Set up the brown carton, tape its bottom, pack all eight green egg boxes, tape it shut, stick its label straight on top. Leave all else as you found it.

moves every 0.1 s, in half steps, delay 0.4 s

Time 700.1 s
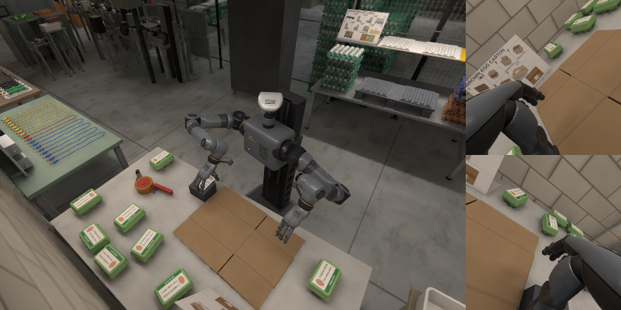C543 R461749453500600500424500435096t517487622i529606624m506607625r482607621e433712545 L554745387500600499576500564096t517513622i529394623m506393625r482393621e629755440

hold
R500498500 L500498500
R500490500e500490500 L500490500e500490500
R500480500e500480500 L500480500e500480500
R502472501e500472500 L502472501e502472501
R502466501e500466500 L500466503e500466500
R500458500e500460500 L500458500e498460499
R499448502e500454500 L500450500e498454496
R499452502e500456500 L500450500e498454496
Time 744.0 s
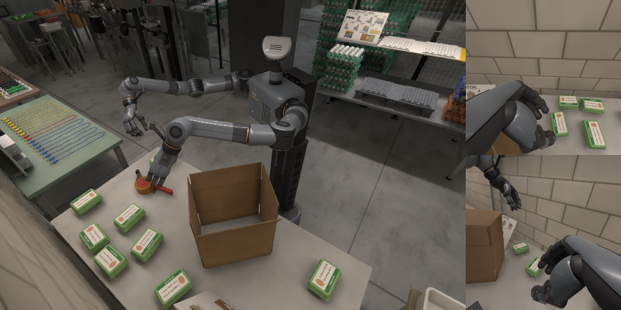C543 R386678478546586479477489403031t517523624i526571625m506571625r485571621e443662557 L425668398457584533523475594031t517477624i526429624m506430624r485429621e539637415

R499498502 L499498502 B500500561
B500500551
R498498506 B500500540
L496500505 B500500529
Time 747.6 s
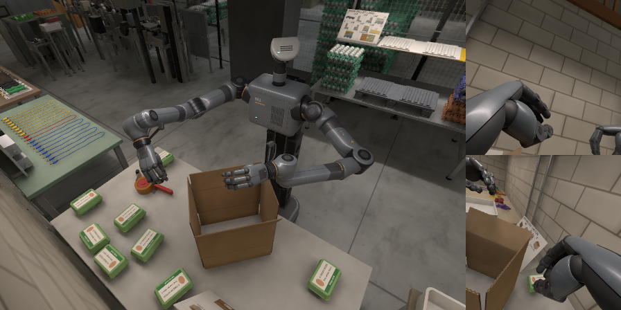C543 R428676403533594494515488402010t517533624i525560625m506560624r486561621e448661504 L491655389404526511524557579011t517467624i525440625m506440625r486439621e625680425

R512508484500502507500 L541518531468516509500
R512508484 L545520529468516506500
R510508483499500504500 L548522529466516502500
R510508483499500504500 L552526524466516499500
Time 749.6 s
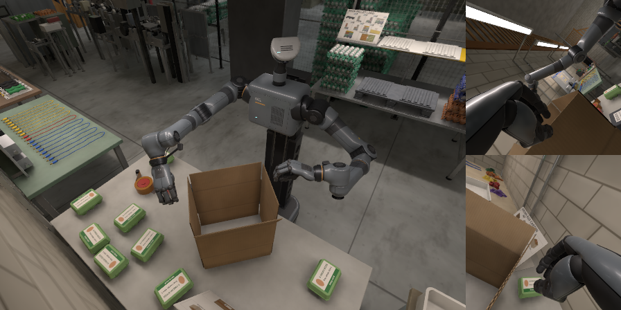C543 R439688388516598491515488402010t517533624i525560625m506560624r486561621e455666497 L542686411433574506571566475011t517467624i525440625m506440625r486439621e647699454

R509518494501500506500 L507522500487492465500
R509518494498500506500 L502520501488490466500
R511518496499502504500 L493514500490490467500
R529508502503502502500 L465502496495494474500
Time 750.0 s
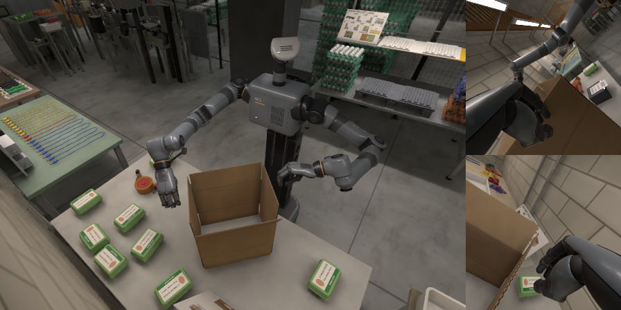C543 R441692387512599490515489402010t517533624i525560625m506560624r486561621e455669497 L548693410454589494586542472011t517467624i525440625m506440625r486439621e653688454

R548496506506500502500 L440490490502498481500e460414434
R550494507506498502500e494506508 L440486487504498488500e452430441
R544496508506500502500 L450488487502498491500e456474452
R544494508507500500500 L453490489503500490500e450514447
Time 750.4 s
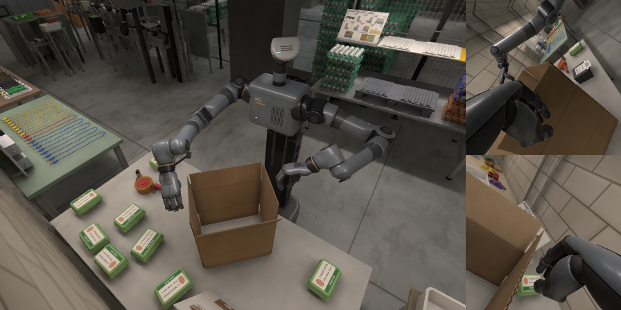C543 R443696386508599490514489402010t517533624i525560625m506560624r486561621e455672497 L548697410479596484595517476011t517467624i525440625m506440625r486439621e655673450

R547498508508498499500 L450498490505500486500
R548506506510498500500 L447506490508500483500
R548512506512498501500i500499500 L444512491507500480500r500498500
R546516505512498501500 L446516492504498481500
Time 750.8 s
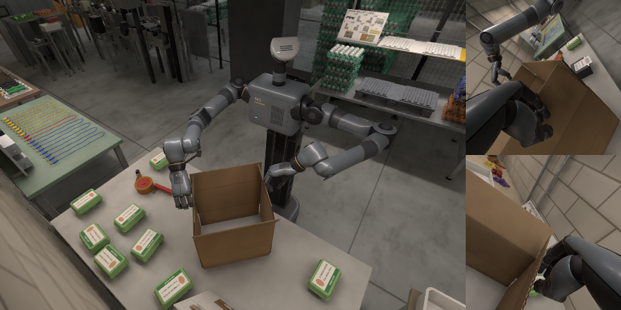C543 R453695388506600495514494401011t517533624i525561625m506560624r486561621e454674499 L536695407489598486597507477011t517467624i525440625m506440625r486441621e646659438

R541522506512498501500 L452522494504498481500m500495501
R538530506513498502500 L460530497506500479500
R535536504513500502500 L465534496506500479500m500495502r500500501
R530540503513500502500 L468536493506500479500
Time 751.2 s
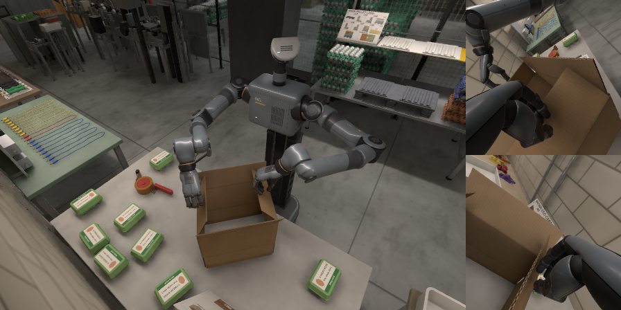C543 R463696390505600502515501401011t517533624i525561625m506560624r486561621e456675498 L526697405503600491597495478009t517467624i525440625m506443624r486439621e631665425

R522544504512498501500i500500499 L474540495506498479500m500495502
R515544504512498501500 L482538497503498482500
R506528502 L491524498502500491500
hold
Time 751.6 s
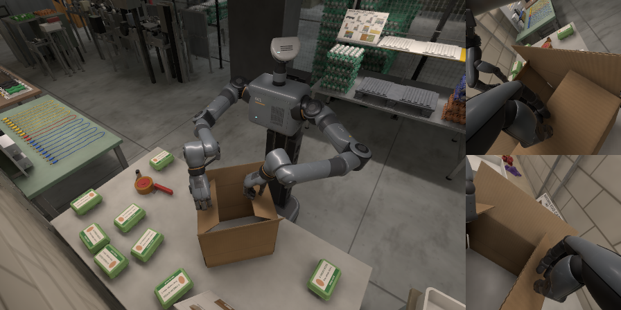C543 R470702391503599510514510402010t517533624i525560625m506560624r486561621e459676496 L518703404519598495596481478010t517467624i525440625m506441624r486440621e616668418

R500504500i500502501 L502502501500500500500
Ri500503502
R500508500 L498506499501500498500m500496502
R504524501504500501500i500504502 L493522500503500490500
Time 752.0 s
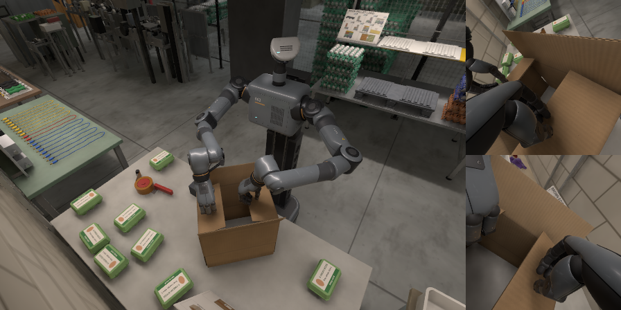C543 R473708392502599516515516402009t517533624i525558623m506560624r486561621e461677494 L515708403528596498593472478010t517467624i525440625m506440624r486440621e607670416

R507544500508500503500 L491542498503500482500
R500562497508500506500i500504501 L498570499505500476500
R489568494504500508500 L511580498507500475500m500496502
R476560495i500504501 L526564499503500482500
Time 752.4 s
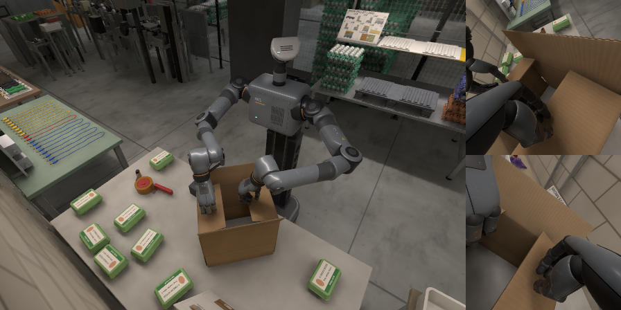C543 R473709392502599516515516402010t517533624i525558624m506560624r486561621e461677494 L515709403530596498593471478010t517467624i525440625m506440624r486440621e606670416

R464552498i500500499 L534538498
R458548499i500498499 L538526499m500500501
R461544498r500505503 L536524499m500502499
R471532498r499506503 L521516499m500504498
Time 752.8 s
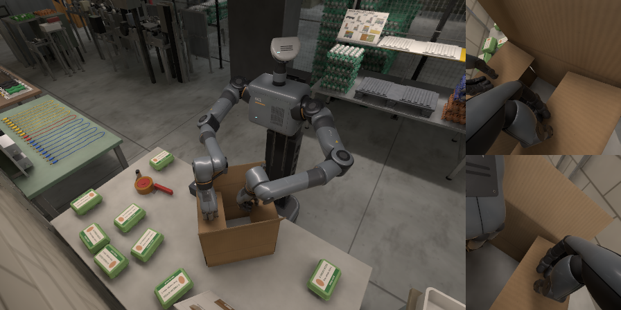C543 R473720391497598519515520403011t517533624i525562625m506560624r486557619e464680493 L517722403545589501587457477012t517467624i525440625m506437626r486440621e599673415

R483508500r499507503 L507498498t501506502
R496462502 L494454498t501508502
R505418504r500505502 L487414498t501508503
R512394504e487456498 L481394498t500507502
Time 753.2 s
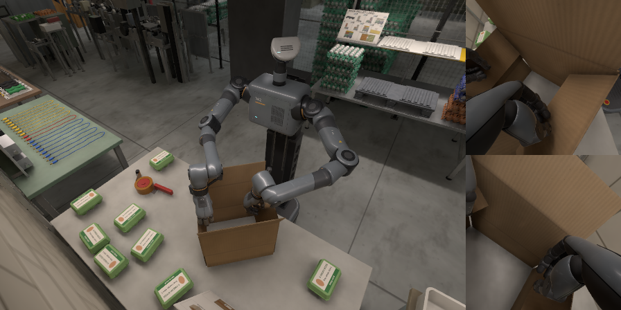C543 R467727390497598519515520403011t517533624i525561624m506560624r486558620e465682493 L524727403546589501587455477007t516462622i525440625m506437626r486440621e605674416

R514392505500498500500r500499499e490450493 L484394498500498503500t500501500
R500394500500490500500r500497498e500440483 L490402493498494509500t500498499
R487398498503484500500 L494414481498490513500t500497499
R486400509503482500500 L494426465496490515500
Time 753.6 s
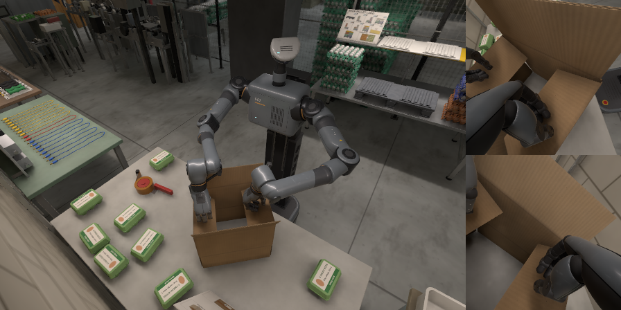C543 R468714391497598520514520403011t517533624i525560624m506560624r486564623e463676493 L522713402546589501586455477014t517470625i525440625m506439625r486440621e603669415

R494404528501480498500r500499500 L491434456495488516500
R497408550498478499500 L485442446494488518500
R504422568497478498500 L483452440494488518500
R510442583497478498500 L482464431495488516500
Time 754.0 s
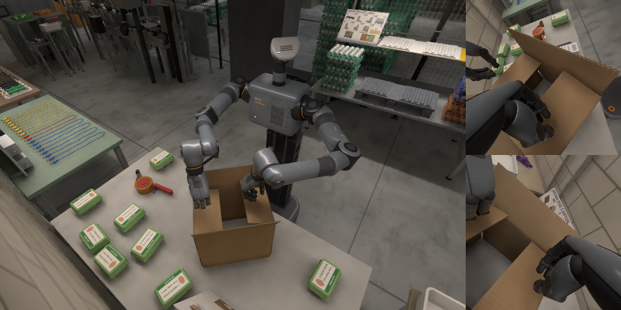C543 R467694391496598520522521405011t517533624i525560624m506560624r486561621e464666490 L520696399540592502590461482012t517468624i525440625m506439625r486440621e603663415

R516466592497478498500 L480476424495488516500
R522490594495478496500e447544563 L480490420494488515500
R525512597494478495500e451550568 L480500420494488515500
R525532597494480495500e460562573 L479508421495488516500
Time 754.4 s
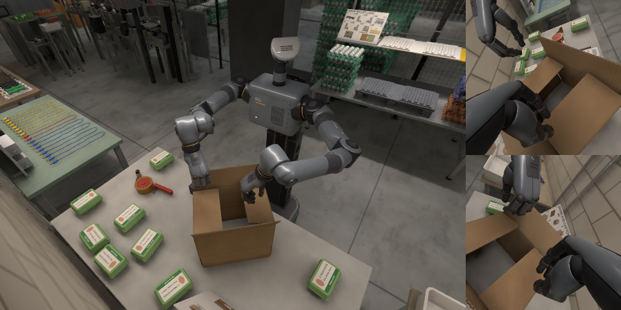C543 R467675402494598517538518409011t517533624i525560624m506560624r486561621e457661494 L517684387527596501596473492011t517468624i525440625m506439625r486440621e602659414

R526546592494480495500 L478516423494488518500
R528560586492480494500 L480530427492488517500
R528570579492482494500 L482540428492486517500
R527576573490482493500 L483550437493486520500t500499500
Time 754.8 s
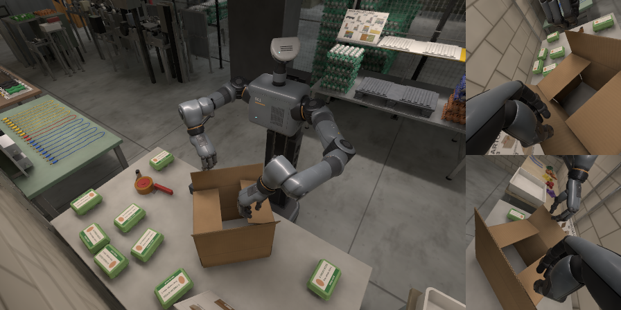C543 R472674423493599510553513416011t517533624i525560624m506560624r486561621e446670507 L512682369516599500599484502011t517468624i525440625m506439625r486440621e595658414

R528580569488480493500 L484560448493486520500
R530584560484478491500 L488570463493484520500
R527576543484480491500 L490568483491486518500
R521534506491488496500 L492532514494492511500
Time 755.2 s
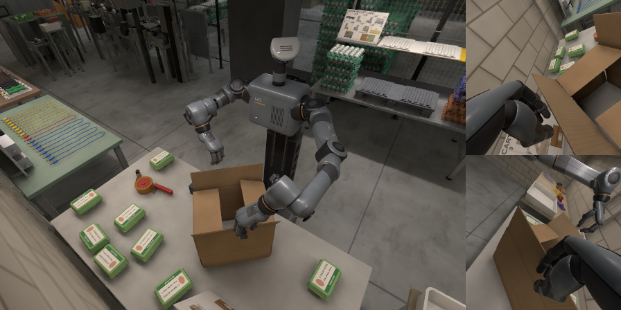C543 R477687440495600502564505424011t517533624i525560624m506560624r486561621e441686524 L507688353503600497599497511011t517467624i525440625m506439625r486440621e589661414

R515492471 L491494538
R511472453 L490478550
R509470452 L490478550
R511470453 L490476550502500501500
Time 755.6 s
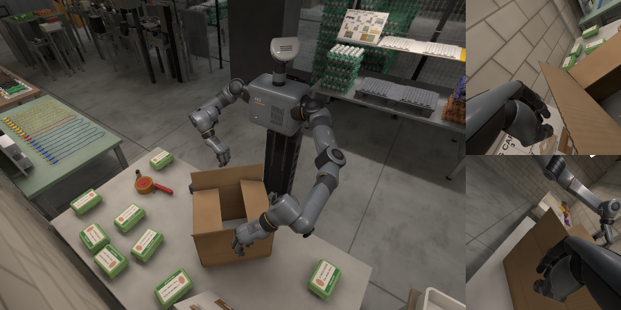C543 R483703451502600491575492434011t517533624i525560624m506560624r486561621e443701543 L503702347490599492597511521010t517467624i525440625m506439625r486440621e590670414

R509472454498500499500 L489476552
R509482452496500499500 L490482550503500502500
R510490450493500500500 L491490546506502502500
R511496448493500500500 L490496543507502500500
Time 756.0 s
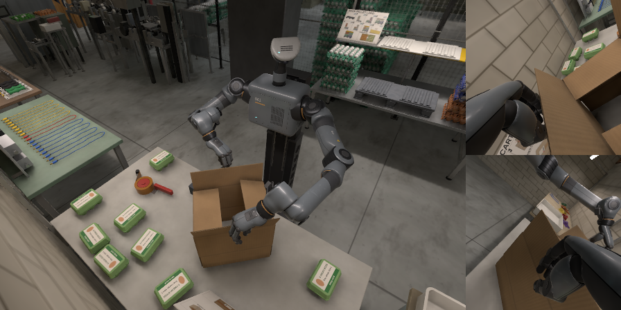C543 R485697441502600491575493434011t517533624i525560624m506560624r486561621e443698534 L501697357490599491597512522010t517467624i525440625m506439625r486440621e598670415

R510498447491500498500r500505501 L489498544507502500500
R508508446491500498500r499513505 L482506557512504501500i500500499
R499500502500500500500m500510504r498520508 L499500502500500500500t501500500i500502499m500501500
Rm500520508r498529513 Lt502501500
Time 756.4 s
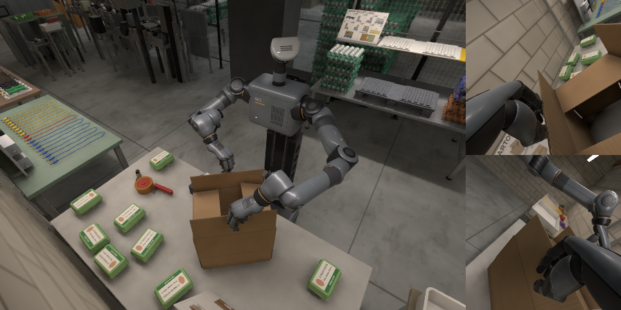C543 R488694431502599488575490435011t517533624i525560624m506560624r487552618e445694524 L500694366489599493597513523010t517467624i525440625m506439625r486440621e602669415

Rm500519507r498527511 Li500503499
Rm500517506r498528510 L504498485491504498500t503501500
Rm500517505r498530510 L504498485i500503499
Rm500511503r498527508
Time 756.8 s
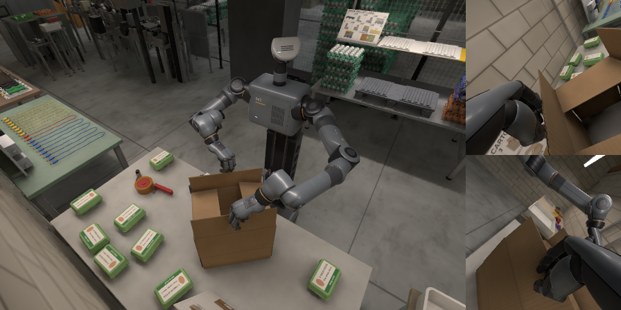C543 R488693430502599483575487435006t517533624i525560624m506551621r488541612e446695523 L500695368488599498595512527009t515465623i525439625m506440625r486440621e603669415

Rm500499500r498529506 L496498509500504500500i500502500
Rm500497499r497529505
Rm500494498r497529504 Lt503500500i500501500
Rm500495498 L493500512
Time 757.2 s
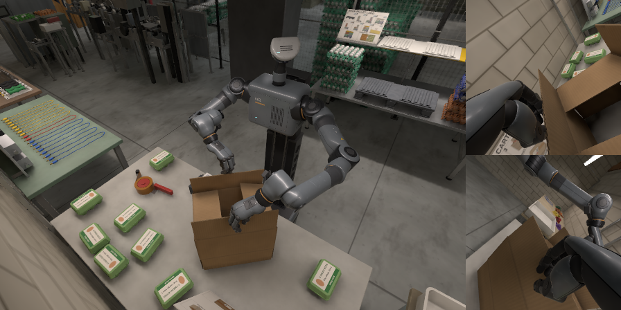C543 R488693429502599484575487435014t517533624i525560624m506567627r487554619e445694523 L501695365489599494596512527009t516467623i525441624m506440625r486440621e603669415

R506504499m500496499r498527503 L495498504i500499500m500499500
R503496520r498527503 L497490478
R497478533 L499470459t504499500
R495446526r499514500 L501434468
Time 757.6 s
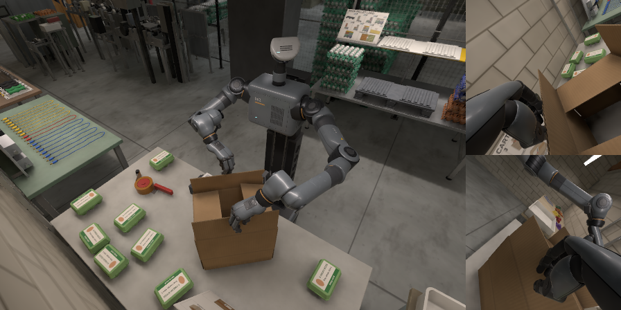C543 R487693429502599484575488435012t517533624i525560624m506564625r486559621e445694523 L501695365489599494596512527010t516468623i525441624m506440625r486440621e603669415

R495422506503502500500r500504500 L502410494500504497500i500499500
R494418485507514498500r501484499 L504414521498512489500t499499500
R488432463514526495500r502479498 L507434540498518483500t498500500
R480456437515530496500r502481498 L514460558499522482500t497500500
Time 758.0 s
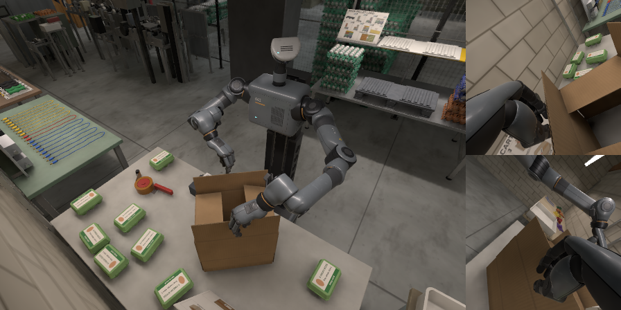C543 R488690434503599485575488435011t517533624i525560624m506561625r484584624e444694525 L501690359489599495596512526010t519467623i525441624m506439625r486440621e600668415

R472478418515528496500r501488498 L520484570502522481500
R469500411514526498500 L526504575500520483500
R469518409513524500500 L528520576502520484500
R471534413513522502500 L530534573502518484500
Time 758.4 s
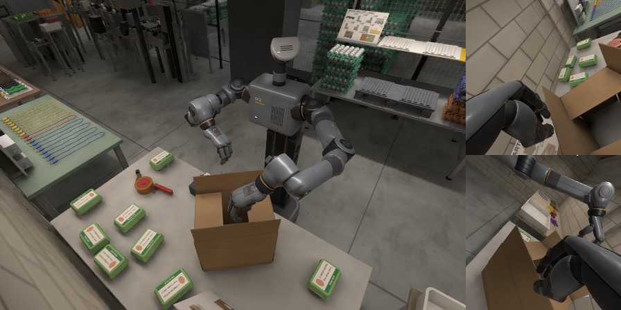C543 R485674429503600491566491425011t517533624i525560624m506561625r485570623e443684517 L503673365497600495599504516010t518466623i525440624m506439625r486440621e595659414

R472546418513520502500 L528546569502518484500
R472560424512520504500 L526558562501518486500
R474570432512518507500 L525568554502516487500
R479580441514518508500 L522574544502514487500
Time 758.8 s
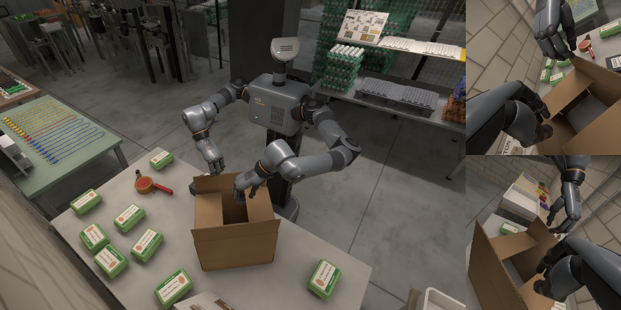C543 R479675410504600503551501414011t517533624i525560624m506561625r486561621e449673505 L508675381508599494600492500010t517467623i525440624m506439625r486440621e601657414

R485586454514518508500 L517580533502514487500
R490594470514516508500 L514586521502516487500
R496592482511512508500 L509582512502514484500
R503572492509506512500 L496562505500506480500
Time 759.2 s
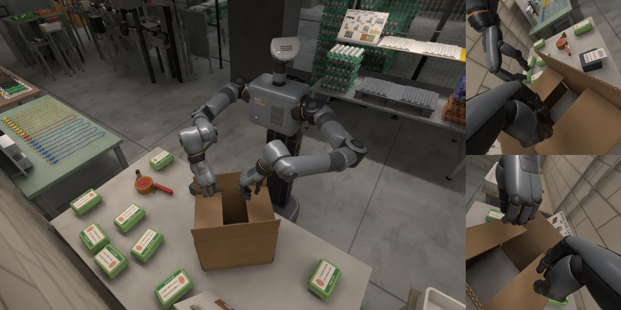C543 R473690393501599516536514408011t517533624i525560624m506561625r486561621e461667492 L515690395519598493597480487010t517467623i525440624m506439625r486440621e609662416

R508552499508502513500 L489546502501500476500
R510542503508500513500 L484538501499498474500
R510542503508498513500 L487540500498498473500
R506540502503496512500 L496542499500500477500
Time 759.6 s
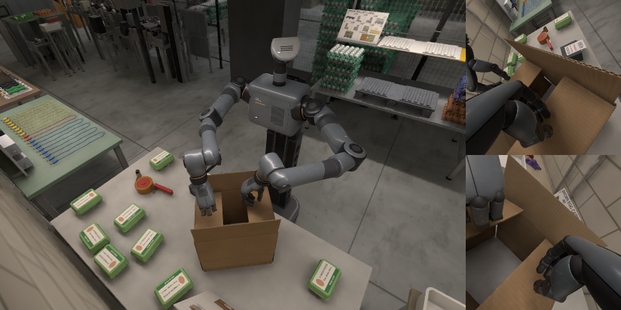C543 R472706389498597524527524407011t517533624i525560624m506561625r486561621e469668487 L518706398528596492593470478010t517467623i525440624m506439625r486440621e609666416

R500542500500498513500 L503544500501500478500
R496542499499498514500 L506546499501498478500
R490542500499498512500 L511544498502498481500
R476540499 L527538498i500499501
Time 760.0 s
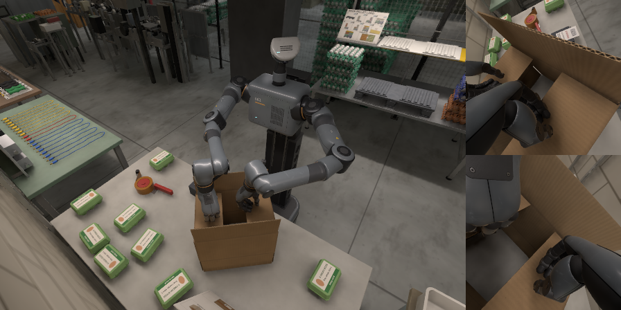C543 R474716389488595530524532408011t517533624i525560624m506560625r486561621e473670485 L515714398546588492586453479010t517467623i525440624m506440624r486440621e598667414

R464540495 L542534497500500497500
R458538493502500501500 L552530494
R462532494 L548526493i500501500
R474520498r500504502 L531518496t500504501
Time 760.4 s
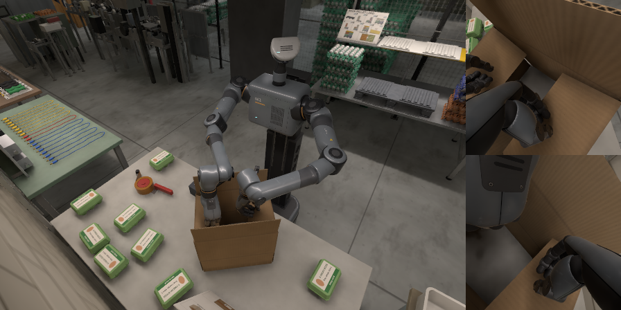C543 R472724389479594528523533408011t517533624i525560624m506560625r486559620e474674486 L518723398558581494579442479010t517467623i525440624m506440625r486440621e591669414

Lt500506502
Rr500505502 L501504498t500507502
Rr500506502 Lt500508502
Lt500509502
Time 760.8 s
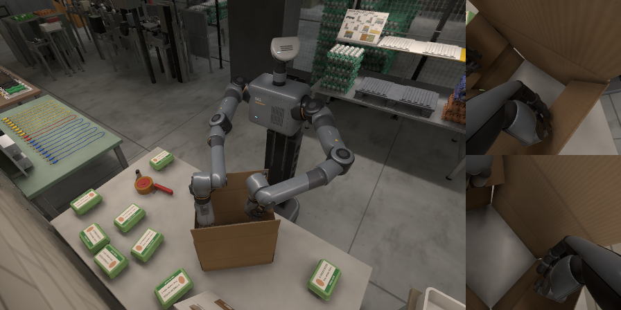C543 R465731388479593529523533409011t517533624i525560624m506560625r486558620e480673483 L527728397559581494578442479006t517462622i525439625m506440625r486440621e599671415

Rr499506502 Lt500510502
hold
Rr499506502 Lt500510502
Lt500510503
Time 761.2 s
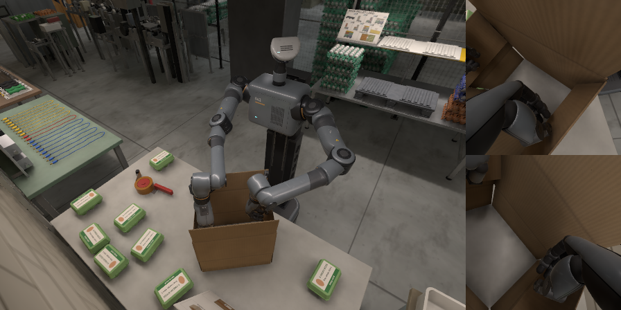C543 R464731388479593528523533409010t517533624i525560624m506560625r486559620e481672483 L527729397559581494578441479007t517463622i525439625m506440625r486440621e600671415

R496496502 L498492499t500510503
R509474502r500506503 L484470498t500510502
R523452503 L471450498t500509502
R531440506r500501501 L466440499t500505500
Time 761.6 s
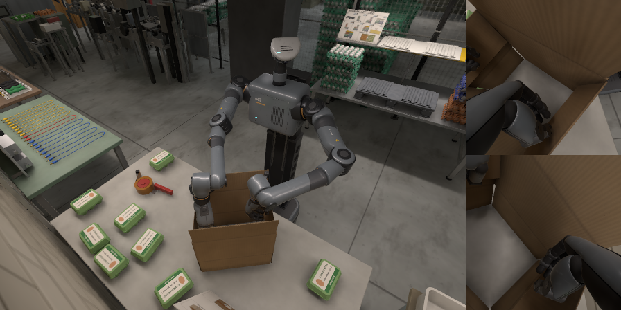C543 R464731387479593528523533409010t517533624i525560624m506560625r486560620e481672483 L527729397559581494578442479008t517464623i525439625m506440625r486440621e600671415

R530436507r500497499 L467436500t500498499
R518428503r500496498e486470505 L479430501t500494498
R506422499r500495498 L490424503t500493499
R502418497 L494420501
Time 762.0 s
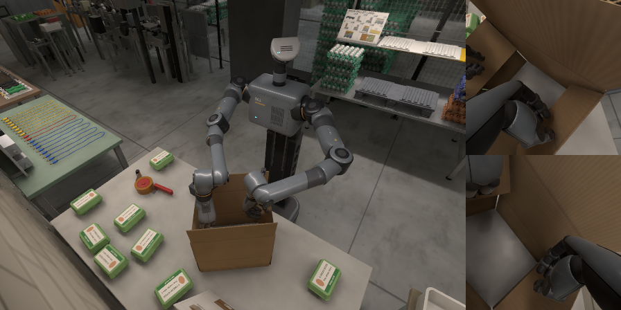C543 R468724388479593529523533409010t517533624i525560624m506560625r486566623e477673484 L523722396559581494578441479018t517474625i525439625m506440625r486440621e597669415

R500418497 L496418502
R494418498 L499418504
R490420500 L504420505
R488420499 L505418504
